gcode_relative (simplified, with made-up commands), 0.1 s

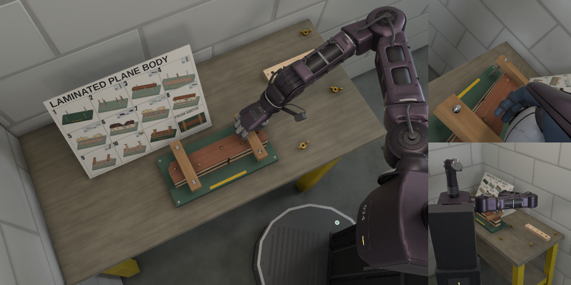R 391 -249 144, -1 -1 -100, 78 62 -1, 39, tips 13 13 104, 17 65 105, 3 65 105, -10 66 103, -23 67 92. Base. Camera 442 186 1177, 5 -35 -94, -99 -16 1

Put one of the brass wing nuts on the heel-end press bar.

G91 G1 X0.0 Y0.0 Z0.0 A0.0 B0.0 C0.0 S41.8
M100 (thumb) 0.0 -5.8 1.0
M100 (index) -1.0 6.1 0.5
M100 (middle) 0.5 -8.5 -5.5
M100 (ring) 0.0 -7.0 -3.0
M100 (little) 0.5 -3.1 -0.5
